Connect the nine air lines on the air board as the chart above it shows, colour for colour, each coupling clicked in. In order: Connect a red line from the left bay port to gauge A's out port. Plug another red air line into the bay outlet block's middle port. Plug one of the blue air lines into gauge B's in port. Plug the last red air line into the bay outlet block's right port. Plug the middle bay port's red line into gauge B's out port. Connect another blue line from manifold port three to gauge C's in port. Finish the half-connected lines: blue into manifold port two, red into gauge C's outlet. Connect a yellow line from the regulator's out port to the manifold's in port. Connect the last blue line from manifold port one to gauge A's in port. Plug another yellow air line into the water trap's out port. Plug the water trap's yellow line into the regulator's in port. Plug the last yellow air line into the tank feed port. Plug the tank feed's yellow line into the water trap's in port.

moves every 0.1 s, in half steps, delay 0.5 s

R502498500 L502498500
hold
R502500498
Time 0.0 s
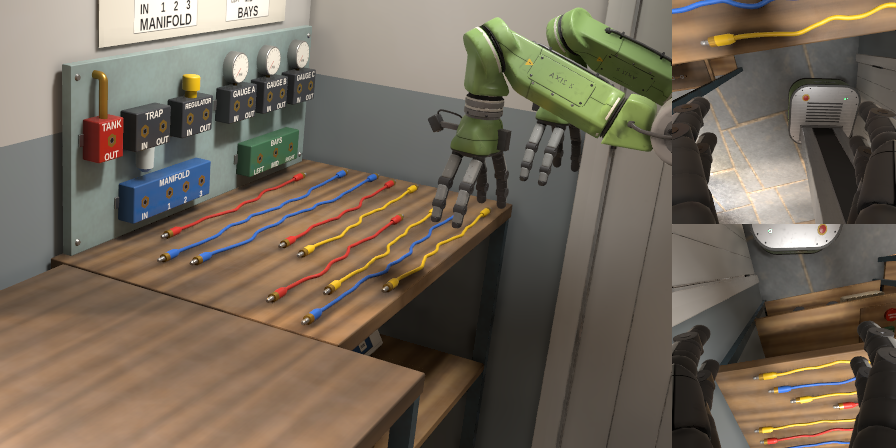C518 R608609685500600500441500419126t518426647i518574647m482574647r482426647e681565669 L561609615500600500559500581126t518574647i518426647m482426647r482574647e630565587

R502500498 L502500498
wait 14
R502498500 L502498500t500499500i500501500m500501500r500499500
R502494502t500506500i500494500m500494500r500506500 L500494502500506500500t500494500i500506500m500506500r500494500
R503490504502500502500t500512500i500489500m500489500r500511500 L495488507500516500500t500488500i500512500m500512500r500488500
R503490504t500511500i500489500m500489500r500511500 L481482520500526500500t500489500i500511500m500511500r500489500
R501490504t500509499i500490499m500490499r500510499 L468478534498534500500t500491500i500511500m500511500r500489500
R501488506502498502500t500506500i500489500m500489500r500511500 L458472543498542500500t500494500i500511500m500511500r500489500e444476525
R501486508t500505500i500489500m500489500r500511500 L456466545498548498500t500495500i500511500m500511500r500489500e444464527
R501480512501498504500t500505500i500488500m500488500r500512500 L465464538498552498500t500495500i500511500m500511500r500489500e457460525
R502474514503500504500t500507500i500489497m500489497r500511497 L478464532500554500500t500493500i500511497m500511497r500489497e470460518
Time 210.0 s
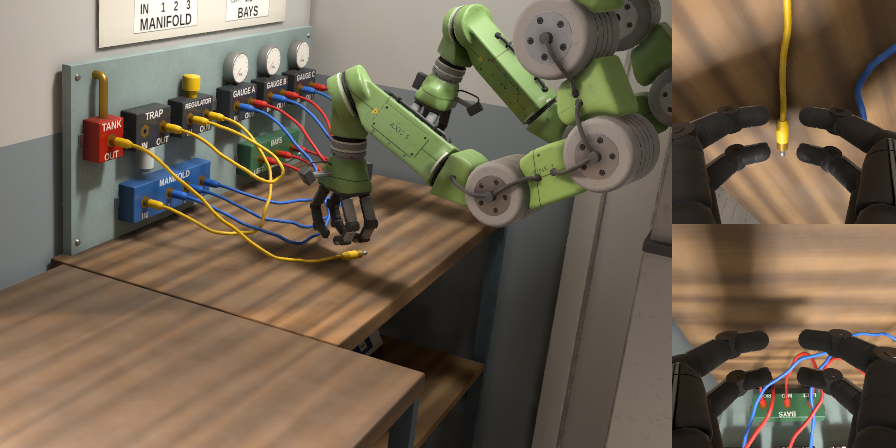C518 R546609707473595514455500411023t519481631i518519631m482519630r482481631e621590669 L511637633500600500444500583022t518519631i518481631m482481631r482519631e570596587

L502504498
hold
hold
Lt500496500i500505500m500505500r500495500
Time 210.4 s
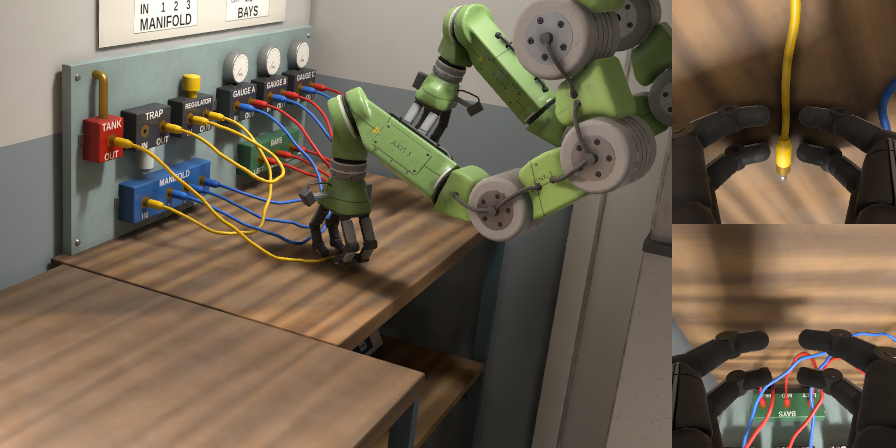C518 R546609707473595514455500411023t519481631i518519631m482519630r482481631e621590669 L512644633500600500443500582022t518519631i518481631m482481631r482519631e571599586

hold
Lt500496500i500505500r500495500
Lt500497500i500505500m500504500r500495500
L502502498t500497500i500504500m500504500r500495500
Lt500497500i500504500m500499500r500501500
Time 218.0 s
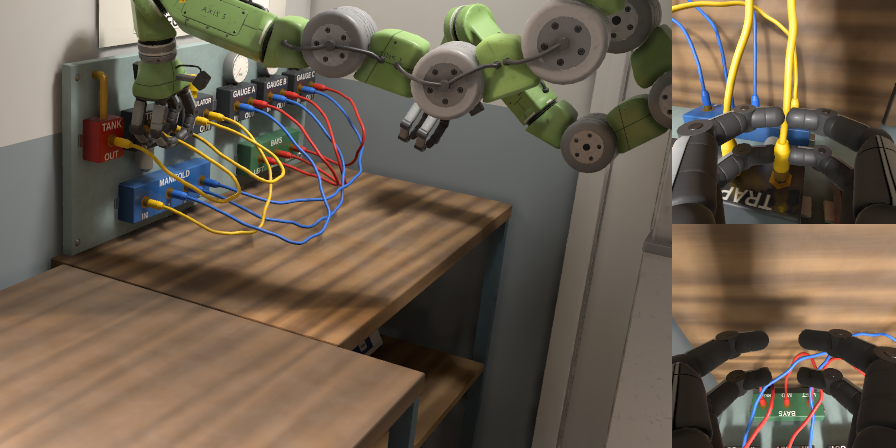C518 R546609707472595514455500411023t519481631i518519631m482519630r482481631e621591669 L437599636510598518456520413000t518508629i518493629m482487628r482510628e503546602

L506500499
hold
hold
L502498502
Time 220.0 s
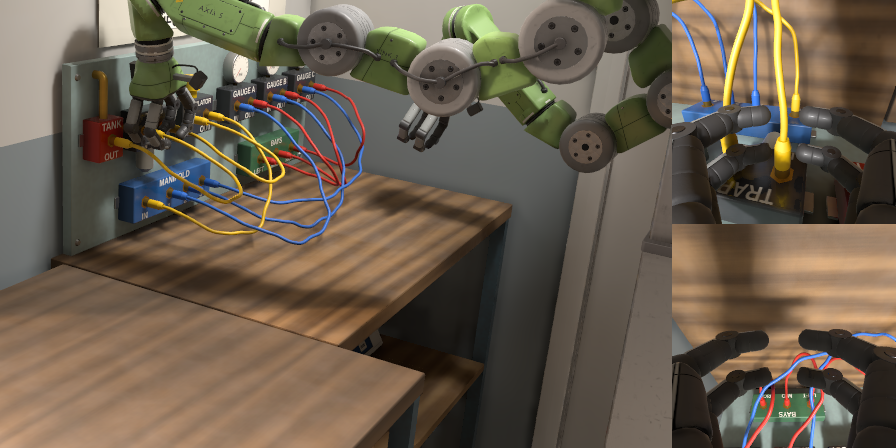C518 R546609707473595514455500411023t519481631i518519631m482519630r482481631e621591669 L435599637510598518456521413025t519520631i518479631m482480631r482520631e503546603

L576470473499498508500e571534481
R504498500 L590480473497498510500e587540481
Re498498502 L598494476497500512500e593550481
L599506480496500514500
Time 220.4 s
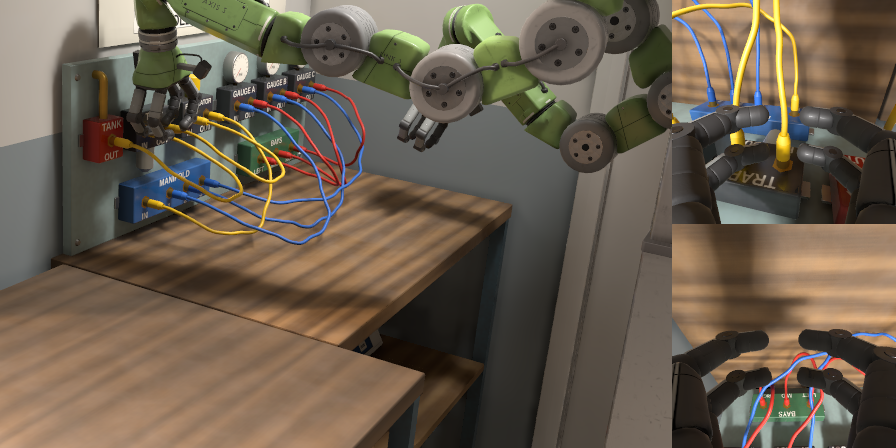C518 R546609707473595514455500411023t519481631i518519631m482519630r482481631e621591669 L438594635509598518456520412023t519520631i518480631m482480631r482520631e504546602

L597518482498498516500
L589526485500498520500
L586532487499498522500
L586540487498500516500
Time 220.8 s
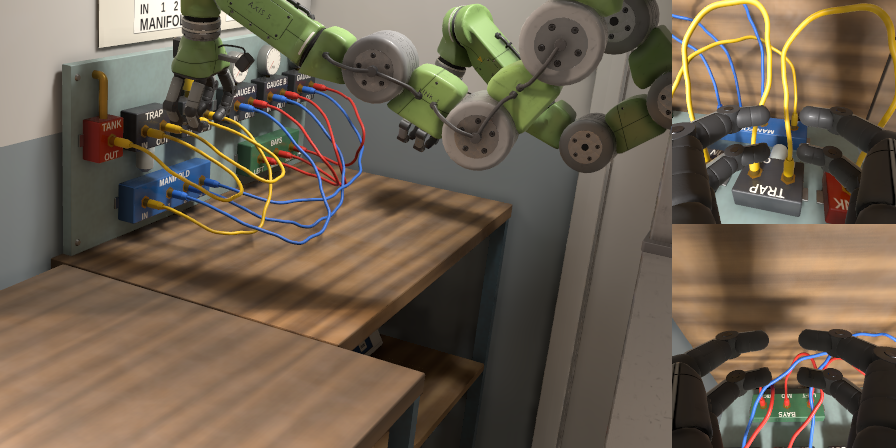C518 R546609707473595514455500411023t519481631i518519631m482519630r482481631e621591669 L456588628498598517456515412023t519520631i518481631m482480631r482519631e525557596

L588548487495500509500
L589554483493500507500
L588556477495500507500
L576548475
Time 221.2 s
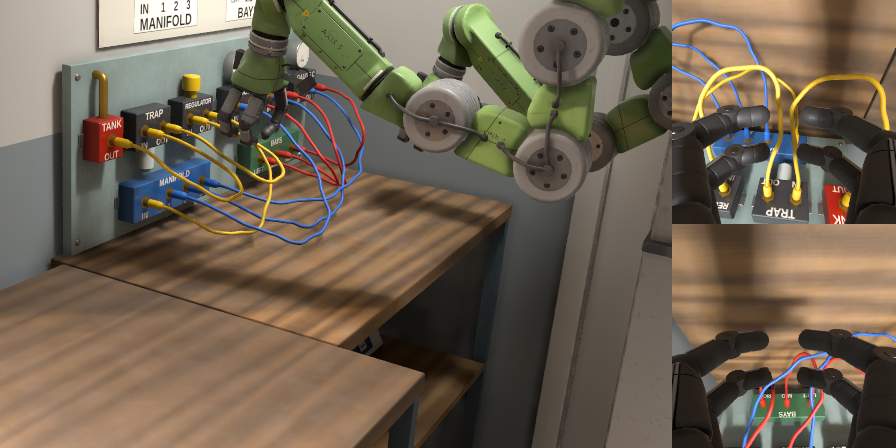C518 R546609707473595514455500411023t519481631i518519631m482519630r482481631e621591669 L473592625483597517455508411023t519520631i518481631m482480631r482519631e543568592

L557536477498500500500
L532520486
L513508496
hold
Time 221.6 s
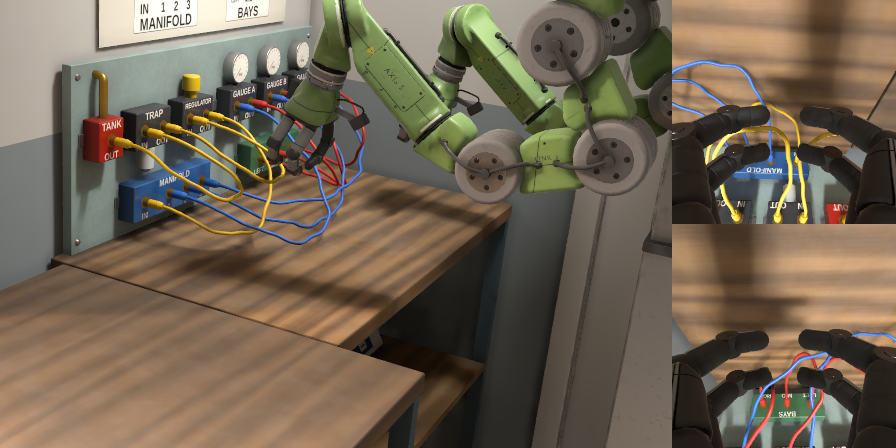C518 R546609707473595514455500411023t519481631i518519631m482519630r482481631e621591669 L494604621472595514455500410023t519520631i518481631m482480631r482519631e569588584

hold
hold
hold
hold
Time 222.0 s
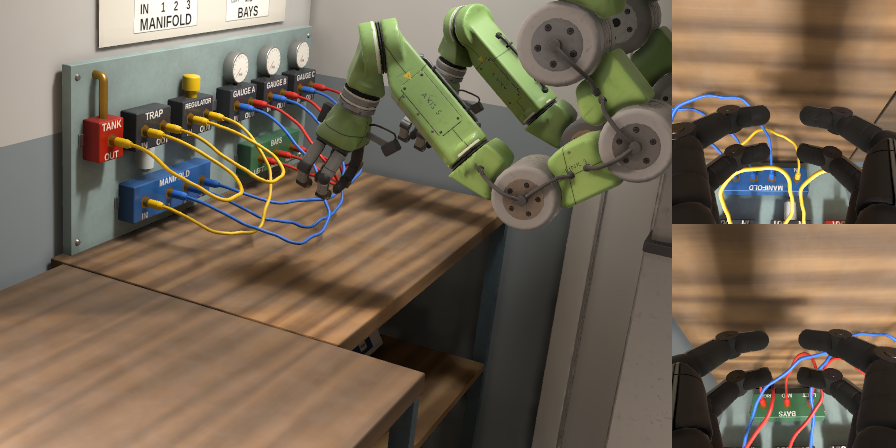C518 R546609707473595514455500411023t519481631i518519631m482519630r482481631e621591669 L501608617472595514455500410023t519520631i518481631m482480631r482519631e576591581

hold
hold
hold
hold
hold
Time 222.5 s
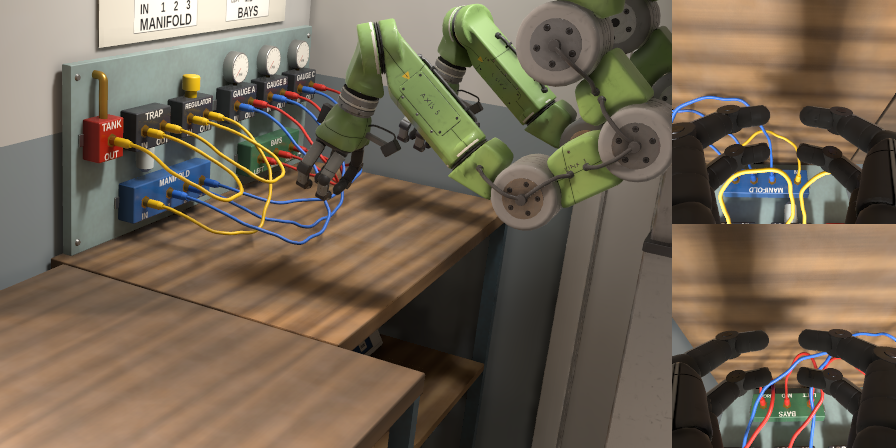C518 R546609707473595514455500411023t519481631i518519631m482519630r482481631e621591669 L501609617473595513455500410023t519520631i518481631m482480631r482519631e577591581

hold
hold
hold
hold
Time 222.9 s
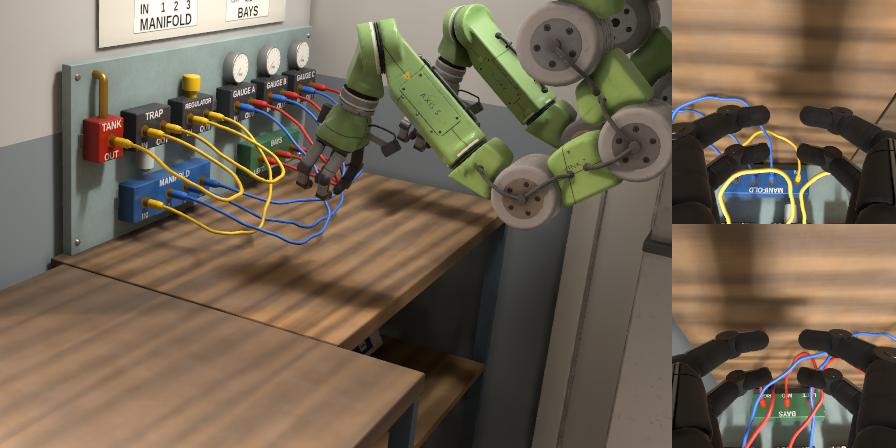C518 R546609707473595514455500411023t519481631i518519631m482519630r482481631e621591669 L501609617473595513455500410023t519520631i518481631m482480631r482519631e577591581

hold
hold
hold
hold
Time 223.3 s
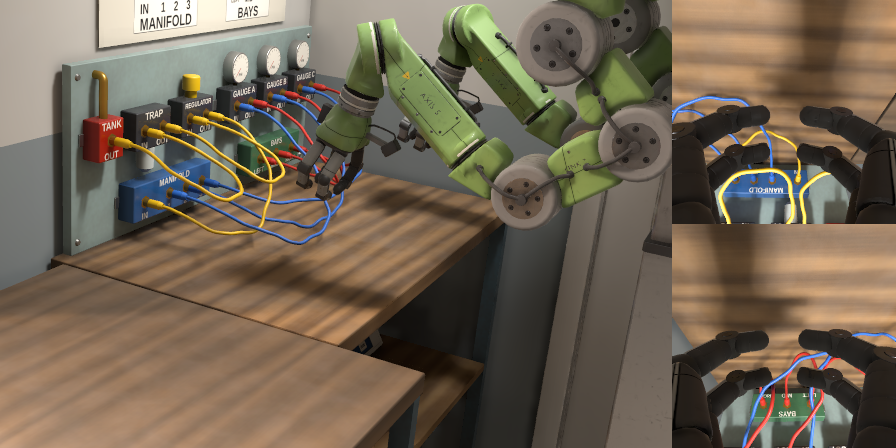C518 R546609707473595514455500411023t519481631i518519631m482519630r482481631e621591669 L501609617473595513455500410023t519520631i518481631m482480631r482519631e577591581

done
